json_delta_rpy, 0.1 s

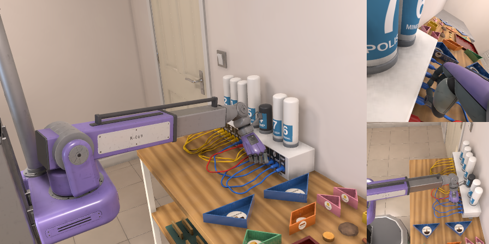R 762 46 30, 20 11 -97, -14 -98 -14, 0, tips 13 40 104, 19 56 103, 7 32 71, -8 28 65, -17 31 57. Base. Camera -22 -987 767, 38 84 -38, 89 -45 -11

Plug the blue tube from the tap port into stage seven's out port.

{"arm": {"position": {"x": -2.4, "y": -0.4, "z": -0.4}, "rotation": {"roll": -0.2, "pitch": 0.2, "yaw": 0.5}, "grip": 0.01, "thumb": {"thumb_x": -1.4, "thumb_y": -12.6, "thumb_z": 7.1}, "index": {"index_x": -2.5, "index_y": 12.4, "index_z": 7.5}, "middle": {"middle_x": 0.0, "middle_y": 0.6, "middle_z": 3.2}, "ring": {"ring_x": -0.5, "ring_y": 1.1, "ring_z": 3.0}, "little": {"little_x": 0.0, "little_y": 0.0, "little_z": 4.6}}, "base": {"forward": 0.3, "left": 0.1, "turn_left": 0.0}}
